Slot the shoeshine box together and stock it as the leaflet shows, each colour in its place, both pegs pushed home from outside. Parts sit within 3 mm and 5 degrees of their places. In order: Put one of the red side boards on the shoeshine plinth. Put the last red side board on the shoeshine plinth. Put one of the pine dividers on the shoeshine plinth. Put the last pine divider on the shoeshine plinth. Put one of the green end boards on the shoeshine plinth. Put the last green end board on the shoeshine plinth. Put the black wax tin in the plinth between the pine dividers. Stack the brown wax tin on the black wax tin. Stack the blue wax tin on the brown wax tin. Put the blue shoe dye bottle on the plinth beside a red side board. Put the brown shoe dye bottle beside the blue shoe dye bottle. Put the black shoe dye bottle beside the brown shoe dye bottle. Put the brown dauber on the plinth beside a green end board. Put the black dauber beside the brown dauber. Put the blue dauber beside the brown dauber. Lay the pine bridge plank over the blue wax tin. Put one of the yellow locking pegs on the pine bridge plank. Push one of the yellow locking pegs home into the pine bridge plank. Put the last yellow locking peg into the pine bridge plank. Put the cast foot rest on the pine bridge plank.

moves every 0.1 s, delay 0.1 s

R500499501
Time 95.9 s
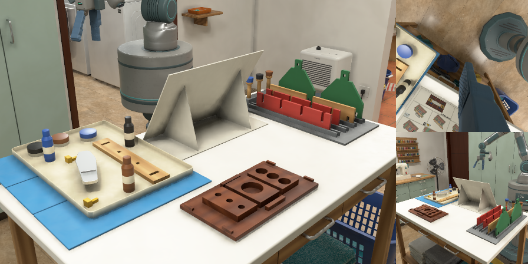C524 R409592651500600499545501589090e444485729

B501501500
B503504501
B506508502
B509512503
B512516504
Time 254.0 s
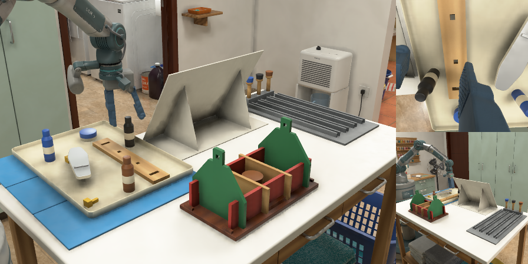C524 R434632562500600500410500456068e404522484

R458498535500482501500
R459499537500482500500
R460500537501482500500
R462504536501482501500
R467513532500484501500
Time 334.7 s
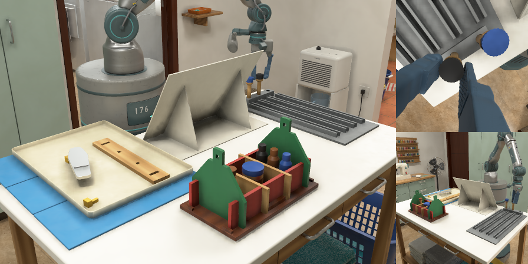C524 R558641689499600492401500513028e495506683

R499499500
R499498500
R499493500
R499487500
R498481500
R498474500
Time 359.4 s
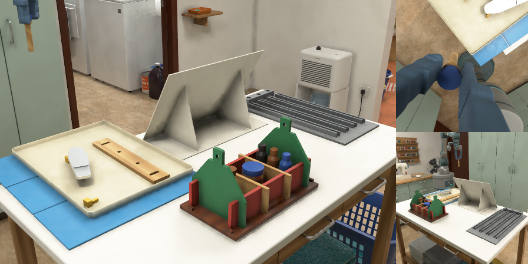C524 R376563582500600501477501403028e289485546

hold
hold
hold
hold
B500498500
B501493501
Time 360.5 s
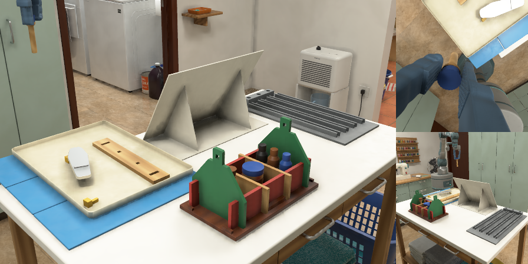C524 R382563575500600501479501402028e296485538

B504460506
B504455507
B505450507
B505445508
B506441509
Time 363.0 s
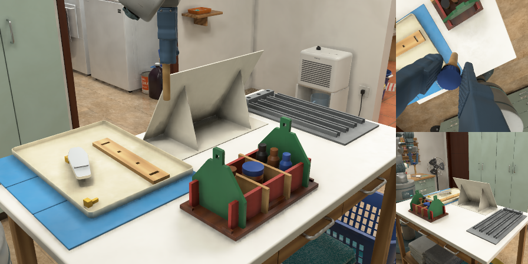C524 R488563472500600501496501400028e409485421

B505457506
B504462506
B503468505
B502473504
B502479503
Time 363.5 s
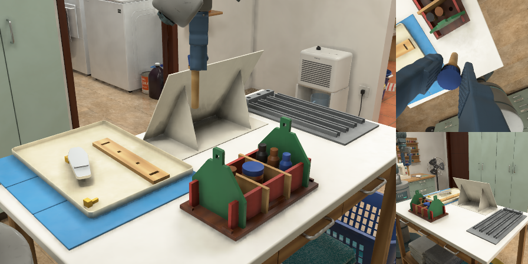C524 R501563462500600501498501400028e423485409

B502485502
B501490501
hold
hold
hold
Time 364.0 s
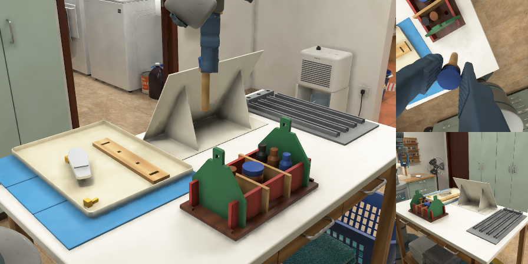C524 R504563460500600501499501400028e427485406

hold
hold
R508508507500501500500
R518518515500502500500
R528527522500503500500
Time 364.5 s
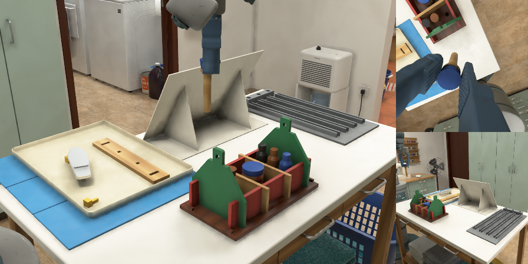C524 R508567463499600500497500400028e432488409

R532531525500503499500
R532534526500503499500
R531536526500504499500
R526541522501504499500
R519546518501505499500
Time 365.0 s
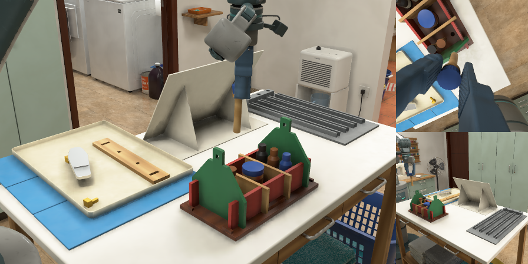C524 R525587477499600499491499400028e450501423

R508550511501505498500
R500553506500505498500
R495554501500505499500
R494554500
R496550499500502500500
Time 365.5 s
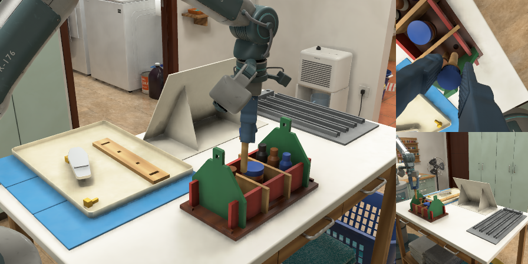C524 R526616480500600500482500402028e457509429

R497544499
R498533500
R499522500
R499510499
hold
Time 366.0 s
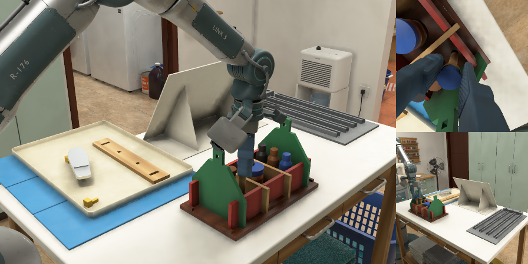C524 R526632480500600499481499402028e462515433

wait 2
R499499500
hold
R499499500500500499500
R499499500
R499500501
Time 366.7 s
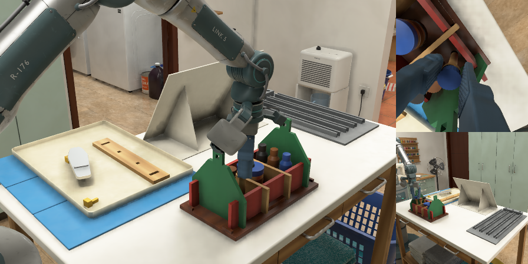C524 R526632480501600499481499402028e462515433

R499501500
hold
R499500499
R499501500
R499503500
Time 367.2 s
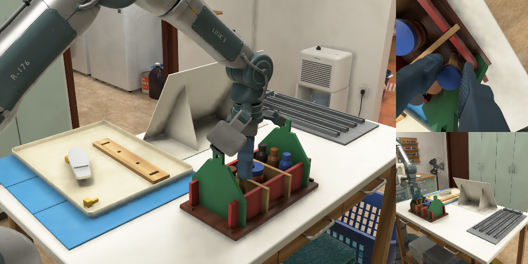C524 R526633480501600499481499402028e462516433

R499504500
R499505499
R499504499
R499501499501500499500
hold
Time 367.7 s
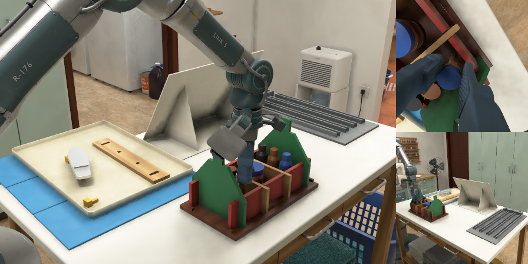C524 R526636480501600500481500402028e463517434

hold
hold
hold
R499503500
R499507500
R499506500
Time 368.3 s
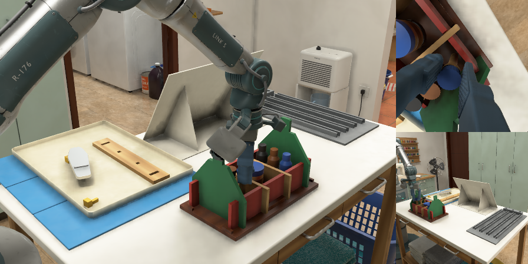C524 R526637480501600500481500402028e463518434

R499503500500500500514
R498501499500500500510
hold
hold
hold
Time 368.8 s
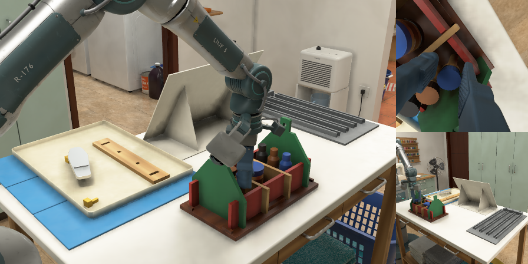C524 R526639480501600500481500402042e464518434

R499497499
R499493498
R499483498
R498472499
R497458501
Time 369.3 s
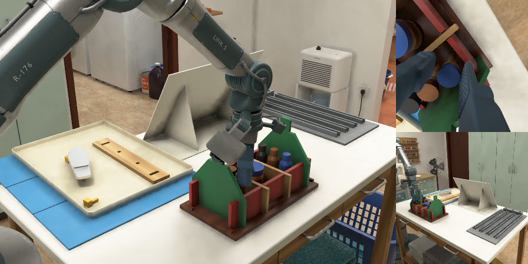C524 R526635480501600500481500402038e462515433

R493449505500500500528
R485449513
R475458521
R465475529
R459490533499501500500
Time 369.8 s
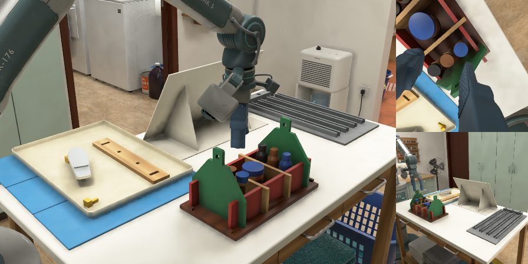C524 R518611486501600500481500402066e451505431

R456502534499503500500
R454508533499505501500
R453514531500506501500
R454517529500506501500
R455520528499507501500
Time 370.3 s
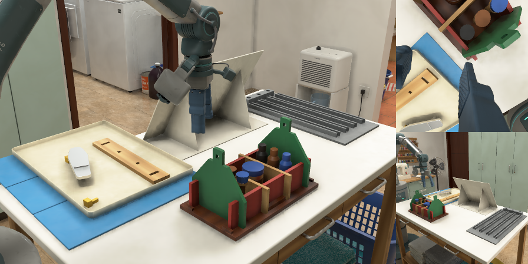C524 R494615504501600498473499404066e441505441

R457521529499508501500
R458522530499510501500
R459522531499511501500
R460523531499511501500
R461524532499512502500
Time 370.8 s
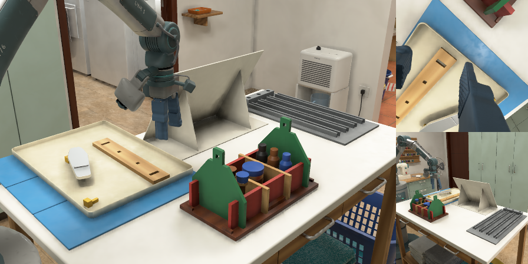C524 R472627520499600495457495410066e434513454

R462523533499513502500
R463523534499513502500
R463523534499513502500
R464524534500514502500
R466524533500514501500
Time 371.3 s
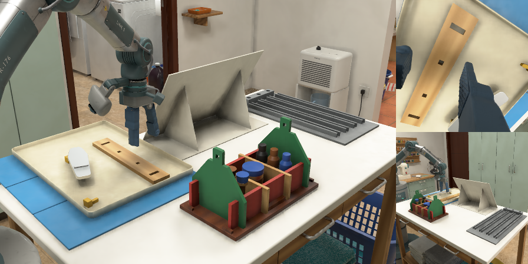C524 R451641539495600492437491423066e427528469

R470525530500512501500
R480526519500508501500
R491524507
R499514501501501501500
hold
